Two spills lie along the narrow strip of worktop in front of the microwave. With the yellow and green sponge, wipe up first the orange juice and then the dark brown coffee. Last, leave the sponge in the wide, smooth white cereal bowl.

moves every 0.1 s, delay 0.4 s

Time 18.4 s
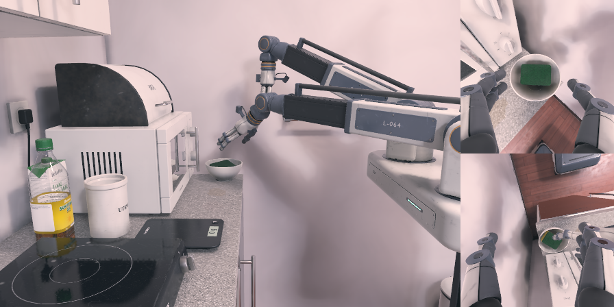C513 R539542617497600500480500402126t500425646i512574647m488574647e558491600 L504572595452567557576500565099t500559646i512442647m488442646e550532542

hold
hold
hold
hold
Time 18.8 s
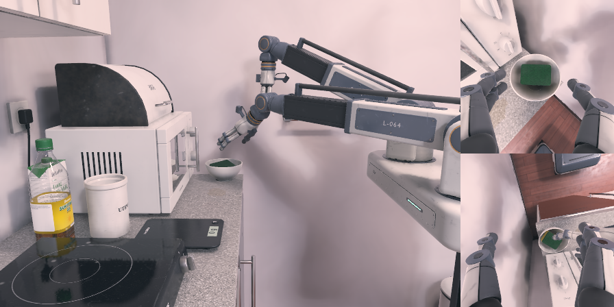C513 R539542617497600500480500402126t500425646i512574647m488574647e558491600 L504572595452567557576500565099t500559646i512442647m488442646e550532542

hold
hold
hold
hold
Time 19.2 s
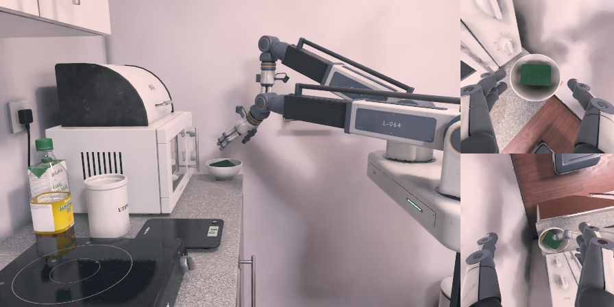C513 R539542617497600500480500402126t500425646i512574647m488574647e558491600 L504572595452567557576500565099t500559646i512442647m488442646e550532542

done
